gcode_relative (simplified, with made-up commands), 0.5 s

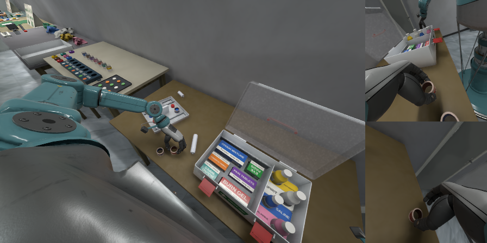R 387 -414 59, 1 0 -100, 63 -77 0, 52, tips 15 13 125, 21 80 125, 4 80 125. L 318 249 49, -29 -13 -95, -41 91 0, 30, tips 15 -25 124, 21 -69 125, 4 -70 125. Base. Camera 131 47 592, 50 39 -77, 62 -79 0

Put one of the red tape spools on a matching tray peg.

T1 G91 G1 X0.0 Y0.0 Z0.0 A0.0 B0.0 C0.0 S52.2
T2 G91 G1 X49.1 Y-6.0 Z39.0 A-0.1 B0.9 C20.2 S15.3
